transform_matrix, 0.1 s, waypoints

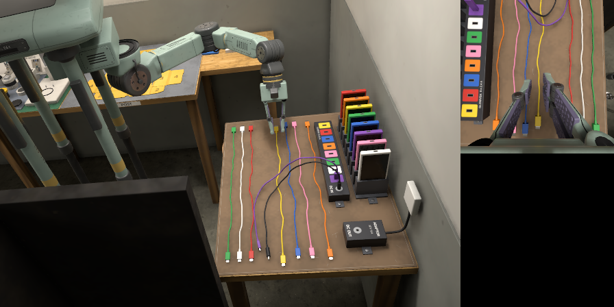R 662 -234 854, -9 -39 -92, -97 24 0, 21. Base. Camera 403 -1226 1665, 7 75 -66, 97 -22 -15
matrix: -0.222 -0.970 -0.095 0.662 -0.889 0.241 -0.390 -0.234 0.401 -0.003 -0.916 0.854; gripper: 0.021
base: 0.000 0.000 0.000

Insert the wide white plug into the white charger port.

matrix: -0.243 -0.969 -0.046 0.623 -0.954 0.247 -0.169 -0.173 0.175 0.003 -0.985 0.848
base: 0.000 0.001 0.000
